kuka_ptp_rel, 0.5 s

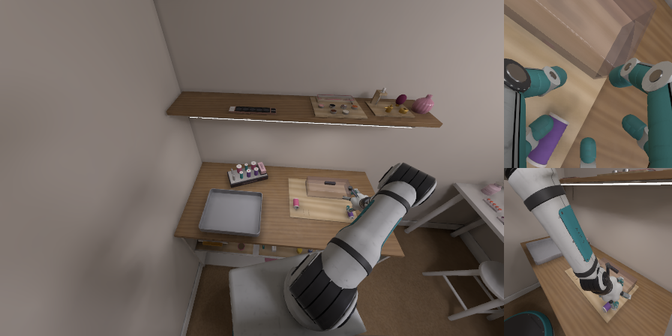R joints 61 68 85 -75 -23 142, 476 -552 898, 57 -26 -78, -51 -85 -9, 75, tips 0 -45 147, 43 -14 147, 26 37 147, -27 37 147, -43 -14 146. Torso joints 876. Base. Camera 20 168 1823, 67 -13 -73, -19 -98 0

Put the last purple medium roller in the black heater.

PTP_REL {A1 0.07, A2 4.12, A3 -2.52, A4 3.84, A5 -0.23, A6 -3.79}
GRIP(74.7)
